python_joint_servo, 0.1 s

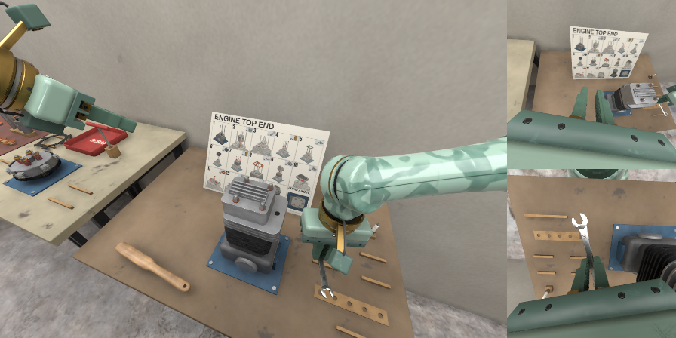R joints 109 41 -106 130 118 -92 120, 366 -145 163, -4 1 -100, 9 100 0, 10. L joints 100 70 -58 125 -115 88 -2, 492 236 405, 59 -40 -70, -57 -82 0, 15. Torso joints 267. Base. Head 0 41. Camera 180 0 570, 75 0 -66, 0 -100 0
right.servo_j([1.900, 0.722, -1.856, 2.274, 2.056, -1.613, 2.099])
right.gripper.move(0.010)
left.servo_j([1.740, 1.220, -1.006, 2.185, -2.002, 1.533, -0.039])
left.gripper.move(0.015)
torso.move(0.267)
base.move(0.000, 0.000, 0.000)
head.move(0.001, 0.722)

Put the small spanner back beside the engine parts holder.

right.servo_j([1.757, 0.710, -1.928, 2.351, 1.790, -1.560, 2.250])
right.gripper.move(0.000)
left.servo_j([1.746, 1.220, -1.004, 2.183, -2.001, 1.539, -0.041])
torso.move(0.265)
base.move(0.000, 0.000, -0.001)
